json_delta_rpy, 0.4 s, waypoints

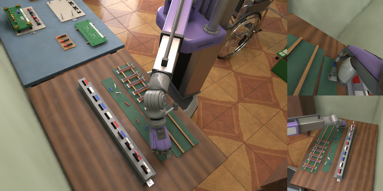R 466 602 823, 2 4 -100, 15 99 4, 3, tips 18 31 104, 19 65 105, 7 33 73, -8 29 66, -17 31 59. Base. Camera 703 803 1593, -30 -50 -81, -90 43 7

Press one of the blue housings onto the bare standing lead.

{"arm": {"position": {"x": 29.4, "y": -31.6, "z": 63.7}, "rotation": {"roll": -0.3, "pitch": -7.1, "yaw": 4.6}, "grip": 0.00, "thumb": {"thumb_x": 0.6, "thumb_y": 9.0, "thumb_z": -4.0}, "index": {"index_x": 1.4, "index_y": -8.8, "index_z": -4.3}, "middle": {"middle_x": -0.5, "middle_y": 0.0, "middle_z": -2.6}, "ring": {"ring_x": -0.1, "ring_y": 0.0, "ring_z": -3.1}, "little": {"little_x": -0.1, "little_y": 0.0, "little_z": -1.2}}, "base": {"forward": 0.0, "left": -0.2, "turn_left": 0.0}}
